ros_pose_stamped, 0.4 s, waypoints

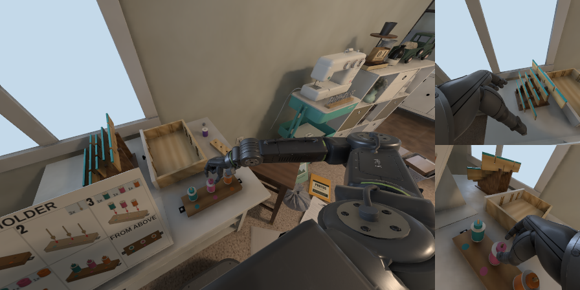R 408 -147 109, -14 35 -92, 93 38 0, 18, tips 13 19 104, 13 61 105, 5 37 62, -8 34 55, -18 33 49. L 490 343 371, 15 -48 -87, -96 -29 0, 81, tips 13 10 103, 18 -89 104, 3 -90 105, -11 -90 102, -24 -88 86. Base. Head -26 46. Camera 125 -35 603, 63 -31 -72, -44 -90 0
right_pose: {position: {x: 0.4075, y: -0.1467, z: 0.1087}, orientation: {x: -0.547, y: -0.814, z: -0.109, w: 0.161}}
right_gripper: {position: 0.0176}
right_thumb: {thumb_x: 0.0125, thumb_y: 0.0185, thumb_z: 0.1044}
right_index: {index_x: 0.0128, index_y: 0.0606, index_z: 0.1049}
right_middle: {middle_x: 0.0055, middle_y: 0.0368, middle_z: 0.0622}
right_ring: {ring_x: -0.0081, ring_y: 0.0338, ring_z: 0.0554}
right_little: {little_x: -0.0176, little_y: 0.0333, little_z: 0.0495}
left_pose: {position: {x: 0.4902, y: 0.3434, z: 0.3707}, orientation: {x: 0.777, y: -0.573, z: 0.208, w: 0.154}}
left_gripper: {position: 0.0806}
left_thumb: {thumb_x: 0.0126, thumb_y: 0.0103, thumb_z: 0.1033}
left_index: {index_x: 0.0177, index_y: -0.0890, index_z: 0.1043}
left_middle: {middle_x: 0.0033, middle_y: -0.0895, middle_z: 0.1052}
left_ring: {ring_x: -0.0105, ring_y: -0.0901, ring_z: 0.1021}
left_little: {little_x: -0.0236, little_y: -0.0879, little_z: 0.0857}
base: {forward: 0.0000, left: 0.0000, turn_left: 0.000}
head: {pan: -0.453, tilt: 0.798}

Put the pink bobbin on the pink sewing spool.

right_pose: {position: {x: 0.4199, y: -0.1976, z: 0.1748}, orientation: {x: -0.545, y: -0.810, z: -0.123, w: 0.178}}
right_gripper: {position: 0.0259}
right_thumb: {thumb_x: 0.0125, thumb_y: 0.0126, thumb_z: 0.1044}
right_index: {index_x: 0.0128, index_y: 0.0656, index_z: 0.1049}
right_middle: {middle_x: 0.0055, middle_y: 0.0366, middle_z: 0.0615}
right_ring: {ring_x: -0.0081, ring_y: 0.0336, ring_z: 0.0555}
right_little: {little_x: -0.0174, little_y: 0.0333, little_z: 0.0495}
left_pose: {position: {x: 0.4900, y: 0.3435, z: 0.3708}, orientation: {x: 0.777, y: -0.573, z: 0.208, w: 0.154}}
left_index: {index_x: 0.0178, index_y: -0.0890, index_z: 0.1043}
left_middle: {middle_x: 0.0033, middle_y: -0.0895, middle_z: 0.1053}
base: {forward: 0.0000, left: -0.0001, turn_left: 0.000}
head: {pan: -0.456, tilt: 0.797}
